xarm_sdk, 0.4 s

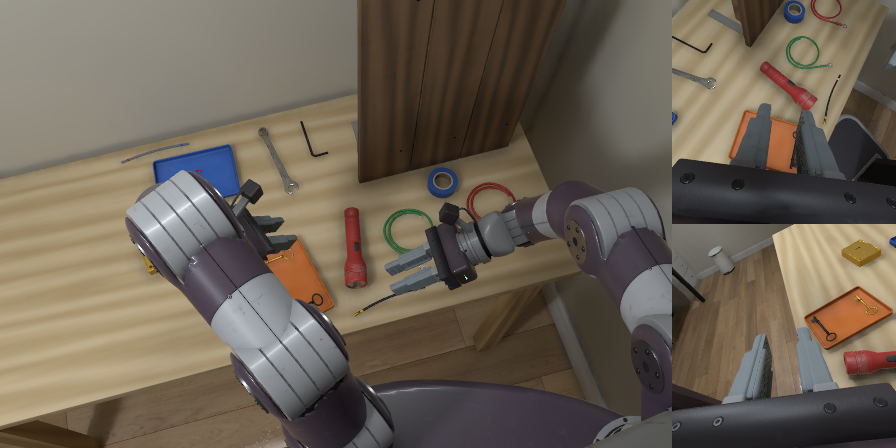R 336 129 207, -34 84 -41, 94 29 -20, 28. L 381 324 244, 43 -49 -76, -75 -66 0, 28. Base. Camera -28 159 1255, 39 7 -92, 10 -99 -3
right.set_servo_cartesian([336.2, 128.7, 206.8, -154.0, -62.8, 83.4])
right.set_gripper_position(253)
left.set_servo_cartesian([381.4, 324.0, 244.2, -179.7, -40.4, -48.9])
left.set_gripper_position(251)
base.move(0.0, 0.0, 0.0)

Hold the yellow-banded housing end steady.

right.set_servo_cartesian([344.8, 149.8, 89.7, -175.8, -51.6, 120.1])
left.set_servo_cartesian([438.6, 288.2, 186.4, -179.7, -36.3, -74.9])
base.move(-0.1, -0.1, 0.0)
